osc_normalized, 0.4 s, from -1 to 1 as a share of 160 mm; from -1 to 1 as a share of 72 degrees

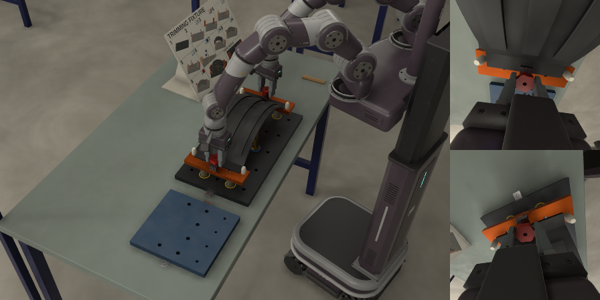R 407 157 122, 0 1 -100, -100 -4 0, 39. L 300 556 122, 0 0 -100, -97 -24 0, 36. Base. Camera -531 1424 1320, 48 -53 -69, -74 -67 0

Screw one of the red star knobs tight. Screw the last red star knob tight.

[0.000, 0.001, 0.000, -0.008, 0.002, -0.101, 0.44, -0.004, 0.001, -0.003, -0.002, -0.002, -0.101, 0.43, 0.000, 0.000, 0.000]
